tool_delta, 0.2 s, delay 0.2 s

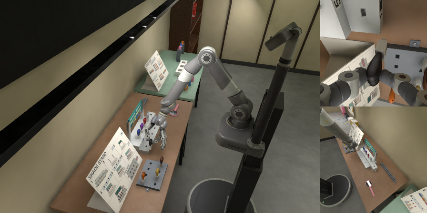R -30 1105 1162, -39 83 -40, 89 24 -39, 14, tips 0 -20 175, 30 95 176, 0 18 177, -30 95 176. Base. Camera 2100, 2 58 81, 100 -3 0

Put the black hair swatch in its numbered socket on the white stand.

R543459501499501499486t500510496i500499500m500483493r500500500 B500500500
